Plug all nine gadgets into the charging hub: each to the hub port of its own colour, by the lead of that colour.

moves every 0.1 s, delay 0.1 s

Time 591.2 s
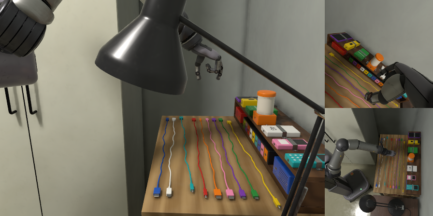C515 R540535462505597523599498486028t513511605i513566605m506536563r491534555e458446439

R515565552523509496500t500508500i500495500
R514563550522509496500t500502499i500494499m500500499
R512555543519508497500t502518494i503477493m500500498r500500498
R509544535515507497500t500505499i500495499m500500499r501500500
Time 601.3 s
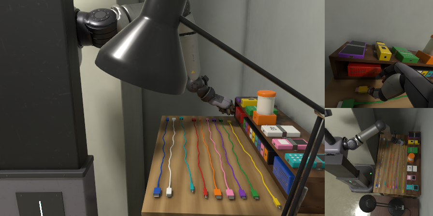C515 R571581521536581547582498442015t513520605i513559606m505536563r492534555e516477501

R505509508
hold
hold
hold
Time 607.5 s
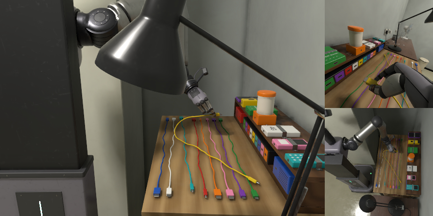C515 R550571484559581502503500400005t514527605i513552606m506538553r492537547e511465500

R535521453500500500500t501517494i503483493
R531520465500507500500
R528518477500513500500
R525517485500516500500t501513496i502488496
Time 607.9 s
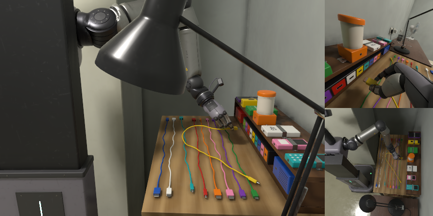C515 R562578467558581503505500400004t514527604i513551605m506538553r492537547e517473495

R518512491500514500500t500508498i501493498
hold
hold
Rr500499500
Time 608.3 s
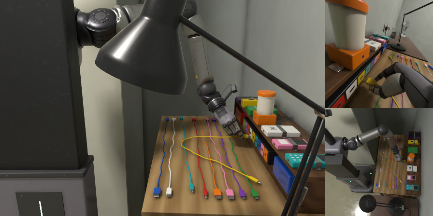C515 R569583463558581495490500400005t514527605i513552605m506538553r492537547e521479491

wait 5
R499499501
hold
hold
hold
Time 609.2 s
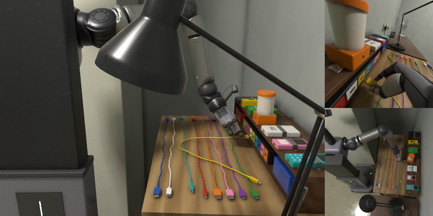C515 R569583463558581494489500401005t514526605i513552605m506538553r492536547e521479491

R501499500499500500500
R503499499498500500500
R505499499
R506499499
R505499499
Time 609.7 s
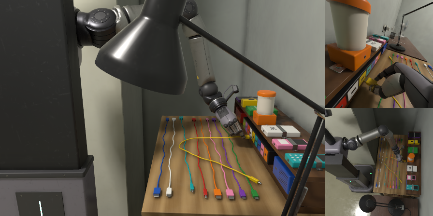C515 R570583463558581493489499401005t514526605i513552605m506538553r492536547e521480490

R505499499
hold
hold
Rt503510497i502490497
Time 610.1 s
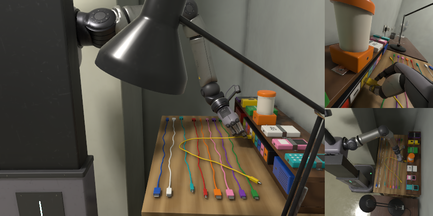C515 R572583463558581493489499401005t512527605i513552605m506538553r492536547e521480490

R501500501t503512496i502488496
Rt503513496i502487496
Rt503514495i502485494
Rt503516495i503483494
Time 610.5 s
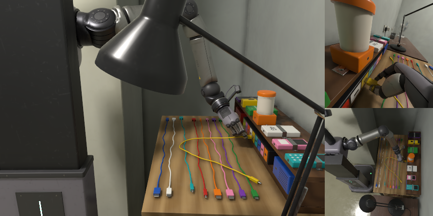C515 R572583463558581493489499401005t513527604i513552605m506538553r492536547e521480490

Rt503519493i503481492
R502500500503500499500t505529486i506471485
R504500500506500499500t506536480i508466479
R506501501504499499500
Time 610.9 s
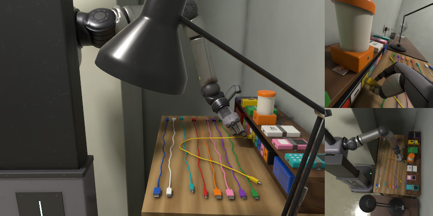C515 R572583463558581493489499401004t513528604i513551605m506538553r492536547e521480489

R507501502498499500500i508465478
R507502503492499500500
R507502504489500501500r500501500
R507500503494500500500
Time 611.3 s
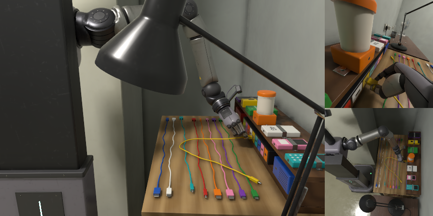C515 R573583463558581493490499401003t512529604i513551605m506538553r492536547e522481489

R507497502501500499500
R507497501508499499500
R507498500511499499500
R507500501506499499500
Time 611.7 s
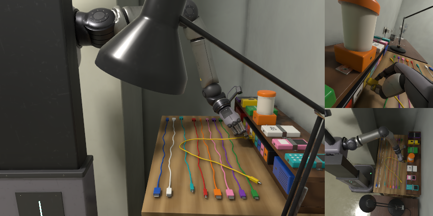C515 R573583463558581491489497401003t511529604i513552605m506538553r492537547e522482489

R506503502499500499500
R506504504493500500500t511533481i508465479
R506503504490500500500
R506500503494499500500
